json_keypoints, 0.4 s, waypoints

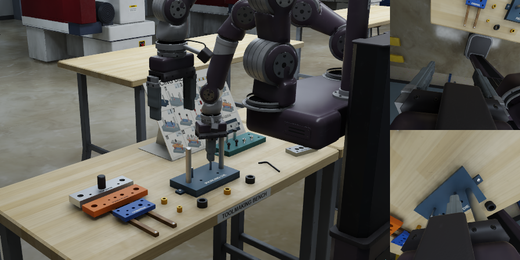R 414 11 72, 0 0 -100, -50 -86 0, 0. L 142 439 390, 0 0 -100, 0 -100 0, 94. Base. Camera -681 1221 736, 66 -68 -33, -72 -69 0
{"right": {"points": [414.1, 10.5, 191.9, 419.5, 19.5, 71.9, 409.4, 2.2, 71.8]}, "left": {"points": [142.5, 438.9, 509.9, 142.4, 381.8, 390.0, 142.4, 495.8, 389.8]}, "base": [0.0, 0.0, 0.000]}

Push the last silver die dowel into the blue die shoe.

{"right": {"points": [414.6, 10.1, 195.0, 419.4, 18.8, 75.0, 409.5, 1.5, 75.0]}, "left": {"points": [143.9, 438.8, 509.7, 143.8, 381.7, 389.7, 143.8, 495.7, 389.7]}, "base": [0.0, -0.3, 0.000]}
